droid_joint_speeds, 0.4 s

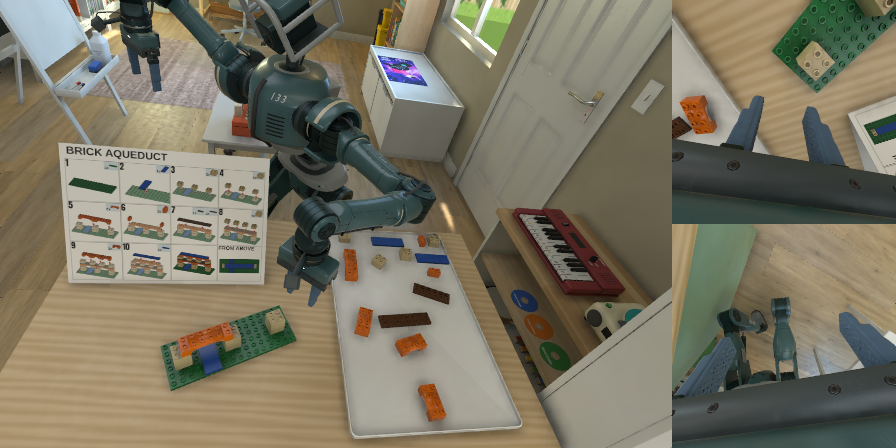R joints 149 47 -116 108 -49 98 -126, 359 -211 1075, 0 0 -100, 0 -100 0, 110. L joints 85 83 -71 92 -90 104 23, 399 507 908, 0 -1 -100, 23 -97 1, 42. Torso joints 267. Base. Camera 755 812 1526, -61 -44 -66, -70 70 17

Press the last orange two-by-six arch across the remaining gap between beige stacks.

[0.01, 0.00, 0.00, 0.01, 0.00, 0.00, 0.01, 0.00, 0.00, 0.01, 0.00, 0.00, 0.00, 0.00, 0.00, 0.61, 0.000, 0.131, -0.105, 0.541]
